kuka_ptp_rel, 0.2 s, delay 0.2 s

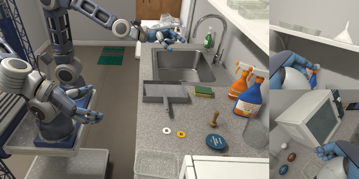R joints 19 -36 -31 140 45 34 19, 449 -296 343, 79 52 -32, 41 -84 -37, 81, tips 13 -10 103, 18 89 104, 3 90 105, -11 90 102. L joints -2 -4 17 119 33 -20 37, 708 -29 405, 68 -64 -36, -73 -64 -23, 36, tips 13 -6 105, 13 -72 108, 5 -36 62, -8 -34 55. Torso joints 551. Camera 586 -703 702, -4 79 -61, 100 5 0

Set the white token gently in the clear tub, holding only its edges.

L: PTP_REL {A1 -3.71, A2 6.40, A3 0.87, A4 -1.73, A5 7.89, A6 -5.60, A7 -8.07}
L: GRIP(30.3)
L: SET_thumb({thumb_x 1.3, thumb_y -13.7, thumb_z 1.0})
L: SET_index({index_x 1.3, index_y 15.7, index_z -1.1})
L: SET_middle({middle_x 0.0, middle_y 0.0, middle_z -1.1})
L: SET_ring({ring_x 0.0, ring_y 0.0, ring_z -1.0})
